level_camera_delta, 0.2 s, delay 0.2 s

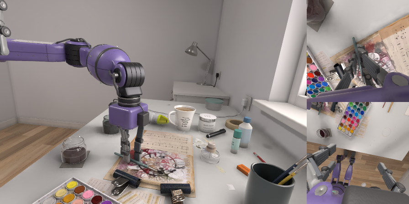R -265 8 191, 0 100 0, -13 0 -99, 128. L -61 297 457, 1 100 -1, 51 0 86, 7. Camera 324, 1 26 97, 100 -5 0

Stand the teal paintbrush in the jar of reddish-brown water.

R500500500 L498483499499498501493
